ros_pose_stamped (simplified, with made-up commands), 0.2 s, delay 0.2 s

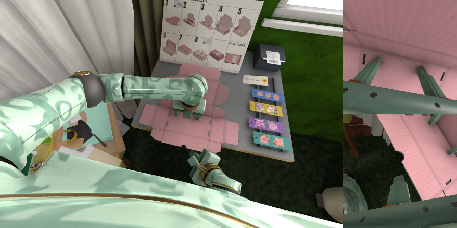R 295 -32 773, 58 42 -70, 82 -27 51, 0. L 439 21 816, 13 0 -99, 1 -100 0, 80. Base. Camera 123 16 1374, 48 11 -87, 23 -97 0
right_pose: {position: {x: 0.2945, y: -0.0324, z: 0.7726}, orientation: {x: 0.699, y: 0.601, z: 0.386, w: 0.030}}
right_gripper: {position: 0.0000}
left_pose: {position: {x: 0.4392, y: 0.0207, z: 0.8158}, orientation: {x: -0.998, y: -0.007, z: -0.066, w: 0.001}}
left_gripper: {position: 0.0797}
base: {forward: 0.0000, left: 0.0000, turn_left: 0.000}

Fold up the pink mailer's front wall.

right_pose: {position: {x: 0.3085, y: -0.0328, z: 0.8056}, orientation: {x: 0.699, y: 0.587, z: 0.407, w: -0.036}}
left_pose: {position: {x: 0.4390, y: 0.0215, z: 0.8080}, orientation: {x: -0.998, y: -0.008, z: -0.068, w: 0.006}}
left_gripper: {position: 0.0800}
base: {forward: 0.0001, left: 0.0000, turn_left: 0.000}
